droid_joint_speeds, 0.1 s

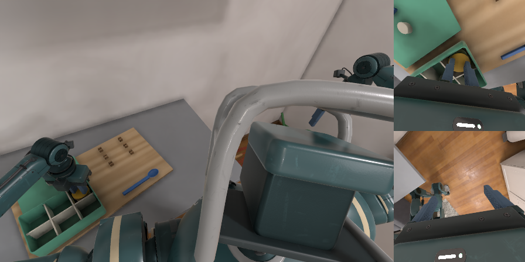R joints 13 120 0 104 122 -95 12, 330 -454 276, 0 0 -100, 0 -100 0, 110. L joints 99 89 -100 121 90 -89 17, 338 394 77, -1 0 -100, -27 -96 0, 23. Torso joints 255. Base. Camera -34 143 725, 64 -22 -74, -24 -97 9

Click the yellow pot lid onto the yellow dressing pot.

[0.02, -0.01, -0.02, 0.01, -0.01, 0.00, 0.00, 0.00, 0.12, 0.01, 0.17, -0.03, 0.15, -0.25, -0.04, 0.80, 0.002, 0.000, 0.000, 0.00]
